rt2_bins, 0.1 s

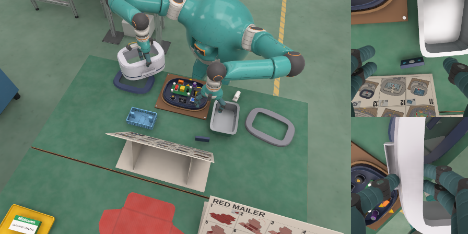R 445 -177 178, 2 1 -100, -51 -86 -2, 25, tips 0 -21 144, 12 21 147, -12 21 147. L 503 223 175, 0 0 -100, -21 98 0, 85, tips 0 52 146, 12 -50 147, -12 -50 147. Base. Camera 1098 436 1100, -43 -29 -86, -56 83 0

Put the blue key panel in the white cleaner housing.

0 128 128 128 128 128 128 235 128 128 128 128 128 128 128 128 128 128 128 128 128 128 128 82 128 128 128 128 128 128 128 128 128 127 127 127
